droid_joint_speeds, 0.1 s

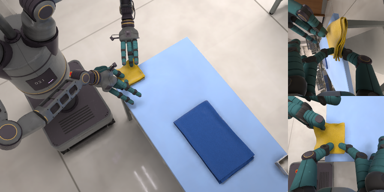R joints 9 98 45 117 42 -40 -48, 355 414 840, 1 64 -77, 100 -1 1, 17, tips 0 -23 232, 37 160 210, 0 22 234, -37 159 211. L joints 100 59 10 108 -125 -56 -3, 282 517 809, 79 -43 -43, -38 20 -90, 8, tips 0 23 228, 37 -143 223, 0 -13 228, -37 -141 225. Torso joints 213. Camera 1093 177 2396, -34 17 -93, 54 84 -5

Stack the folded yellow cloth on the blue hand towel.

[0.56, -0.23, -0.21, 0.41, -0.75, 0.45, 0.35, 0.89, 0.000, -0.026, 0.000, 0.000, 0.019, -0.019, 0.000, 0.016, 0.000, 0.000, 0.016, -0.017, -0.04, -0.15, 0.02, 0.18, 0.12, 0.25, -0.04, 1.00, 0.000, 0.035, 0.012, 0.000, -0.070, -0.046, 0.000, -0.046, 0.016, 0.000, -0.015, -0.011, 0.004]
